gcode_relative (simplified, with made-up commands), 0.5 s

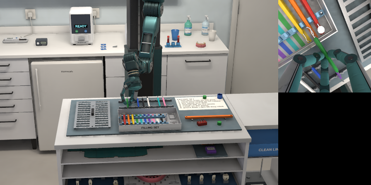R 455 -260 69, -5 -20 -98, -95 -29 11, 7, tips 0 -9 152, 14 8 154, -8 5 152. Base. Camera 2624 -856 1139, -87 26 -41, 29 96 0

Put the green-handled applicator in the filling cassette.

G91 G1 X111.8 Y12.0 Z-2.1 A-6.5 B1.6 C-0.4 S0.0
